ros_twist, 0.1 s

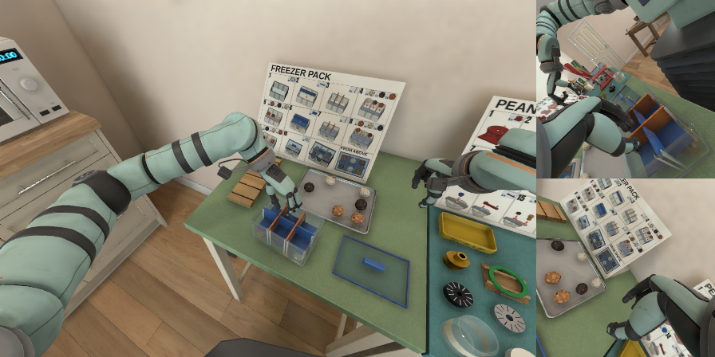R 482 -238 152, 0 0 -100, 100 0 0, 25, tips 13 13 104, 13 65 105, 5 37 63. L 444 46 87, -7 -10 -99, 36 93 -12, 18, tips 12 -24 105, 20 -54 105, 6 -55 105. Base. Camera 149 16 500, 67 15 -72, 19 -98 -3

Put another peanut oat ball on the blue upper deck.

right_twist: {linear: {x: 0.000, y: 0.000, z: 0.000}, angular: {x: 0.00, y: 0.00, z: 0.00}}
right_gripper: {position: 0.025}
right_thumb: {thumb_x: 0.000, thumb_y: 0.000, thumb_z: 0.000}
right_index: {index_x: 0.000, index_y: 0.000, index_z: 0.000}
right_middle: {middle_x: 0.000, middle_y: 0.000, middle_z: 0.000}
left_twist: {linear: {x: -0.001, y: 0.005, z: 0.079}, angular: {x: 0.00, y: 0.00, z: 0.35}}
left_gripper: {position: 0.018}
left_thumb: {thumb_x: 0.000, thumb_y: 0.000, thumb_z: 0.000}
left_index: {index_x: 0.000, index_y: 0.000, index_z: 0.000}
left_middle: {middle_x: 0.000, middle_y: 0.000, middle_z: 0.000}
cmd_vel: {linear: {x: 0.000, y: 0.000}, angular: {z: 0.00}}
